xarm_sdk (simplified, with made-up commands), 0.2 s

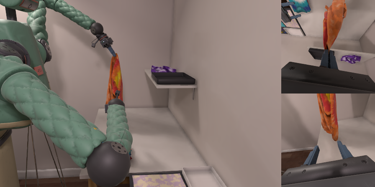R 507 132 1041, 0 92 -40, 100 1 3, 60. L 532 406 1345, 55 -18 -82, 29 96 -2, 3. Base. Camera 442 -1033 1472, 19 94 -27, 98 -19 2
right.set_servo_cartesian([506.6, 132.2, 1040.6, 176.3, -66.6, 94.1])
right.set_gripper_position(467)
left.set_servo_cartesian([531.9, 405.8, 1345.0, -178.7, 35.3, 163.8])
left.set_gripper_position(21)
base.move(0.0, 0.0, 0.0)

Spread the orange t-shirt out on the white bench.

right.set_servo_cartesian([499.4, 134.6, 1043.9, 179.1, -67.8, 90.7])
left.set_servo_cartesian([532.1, 406.2, 1343.8, -178.7, 34.9, 165.3])
left.set_gripper_position(3)
